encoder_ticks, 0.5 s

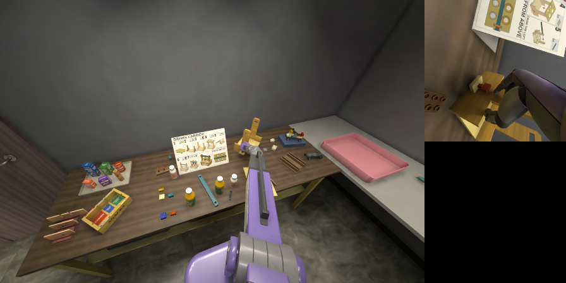R joints 33 74 124 45 -28 -123, 704 -367 91, 43 -64 -64, 78 62 -9, 19, tips 15 21 122, 15 74 123, 7 36 84, -8 31 76, -18 32 68. Torso joints 691. Base. Camera 35 144 897, 70 -23 -67, -31 -95 0
2422,2886,124,2564,1734,647,19,15,21,122,15,74,123,7,36,84,-8,31,76,-18,32,68,691,0,0,2048

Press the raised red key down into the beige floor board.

2418,2872,126,2571,1751,641,19,15,21,122,15,74,123,6,36,87,-8,31,78,-18,32,71,691,0,0,2048
